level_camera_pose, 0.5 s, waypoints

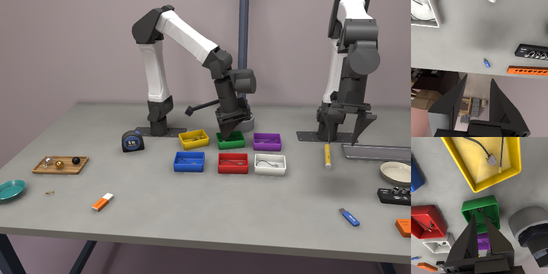R 44 523 898, 23 97 3, -8 -1 100, 19. L 325 407 659, -15 89 -44, 96 1 -30, 50. Camera 1361, -2 51 86, 100 3 0
R511631475523597503492499600019 L581602415485589456596501470050

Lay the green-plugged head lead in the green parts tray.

R506615467529595495511502599026 L581602415485589456595501470050
